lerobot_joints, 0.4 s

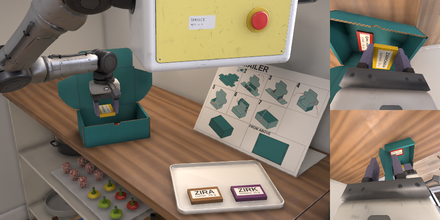R joints 78 15 -94 81 80 -81 -21, 551 -16 1048, 0 1 -100, -100 2 0, 34. L joints 42 38 -70 101 53 -85 62, 450 181 911, -1 -1 -100, -8 100 -1, 53. Torso joints 500. Base. Camera -707 275 1402, 89 -23 -39, -25 -97 0
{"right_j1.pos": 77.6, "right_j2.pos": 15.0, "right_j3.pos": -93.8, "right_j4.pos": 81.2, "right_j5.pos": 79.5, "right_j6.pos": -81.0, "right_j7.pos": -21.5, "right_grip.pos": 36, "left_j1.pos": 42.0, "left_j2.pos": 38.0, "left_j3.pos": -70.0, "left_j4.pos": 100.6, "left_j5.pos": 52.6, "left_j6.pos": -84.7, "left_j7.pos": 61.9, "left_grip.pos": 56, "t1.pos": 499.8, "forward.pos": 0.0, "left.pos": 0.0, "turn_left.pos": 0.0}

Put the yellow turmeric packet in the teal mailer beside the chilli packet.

{"right_j1.pos": 77.6, "right_j2.pos": 15.0, "right_j3.pos": -93.8, "right_j4.pos": 81.1, "right_j5.pos": 79.5, "right_j6.pos": -81.0, "right_j7.pos": -21.6, "right_grip.pos": 36, "left_j1.pos": 39.0, "left_j2.pos": 34.7, "left_j3.pos": -71.4, "left_j4.pos": 87.3, "left_j5.pos": 49.6, "left_j6.pos": -75.5, "left_j7.pos": 55.2, "left_grip.pos": 48, "t1.pos": 500.8, "forward.pos": 0.0, "left.pos": 0.0, "turn_left.pos": 0.0}
